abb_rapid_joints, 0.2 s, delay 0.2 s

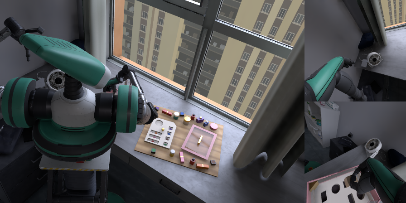R joints 38 21 -30 76 69 -87 -48, 486 -95 949, -20 4 -98, 24 97 -1, 7, tips 15 30 124, 16 60 125, 7 44 65, -10 42 57, -21 41 52. L joints 88 78 -58 124 76 -93 51, 421 302 1268, 0 0 -100, -98 -17 0, 96, tips 15 12 123, 21 -106 124, 4 -106 125, -13 -107 122, -28 -104 102. Torso joints 381. Base. Camera -741 -182 2046, 73 -11 -67, -4 -99 13
T_ROB_R: MoveAbsJ [38.2,21.1,-29.6,76.0,69.4,-86.6,-48.2], vmax, fine, tool0;
T_ROB_R: g_MoveTo 7.2;
T_ROB_R: Set_thumb [15.0,30.2,124.3];
T_ROB_R: Set_index [15.7,60.4,125.4];
T_ROB_R: Set_middle [6.6,44.3,64.7];
T_ROB_R: Set_ring [-10.3,41.7,57.4];
T_ROB_R: Set_little [-21.4,40.9,52.0];
T_ROB_L: MoveAbsJ [88.5,78.2,-57.7,123.6,76.0,-92.9,51.3], vmax, fine, tool0;
T_ROB_L: g_MoveTo 96.0;
T_ROB_L: Set_thumb [15.1,12.0,123.1];
T_ROB_L: Set_index [21.1,-105.7,124.2];
T_ROB_L: Set_middle [4.0,-106.3,125.3];
T_ROB_L: Set_ring [-12.5,-106.8,121.6];
T_ROB_L: Set_little [-28.1,-104.4,102.2];
Set_torso [381.3];
Set_base [0.0,0.0,0.0];

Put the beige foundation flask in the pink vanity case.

T_ROB_R: MoveAbsJ [38.3,17.3,-31.5,65.5,67.9,-81.2,-56.3], vmax, fine, tool0;
T_ROB_R: g_MoveTo 0.0;
T_ROB_R: Set_thumb [15.9,37.6,122.5];
T_ROB_R: Set_index [17.2,53.4,123.2];
T_ROB_R: Set_middle [6.5,44.3,64.9];
T_ROB_R: Set_ring [-9.6,41.1,57.8];
T_ROB_R: Set_little [-21.0,40.9,51.9];
T_ROB_L: MoveAbsJ [88.4,78.3,-57.7,123.5,76.1,-92.8,51.2], vmax, fine, tool0;
Set_base [0.0,0.1,0.0];
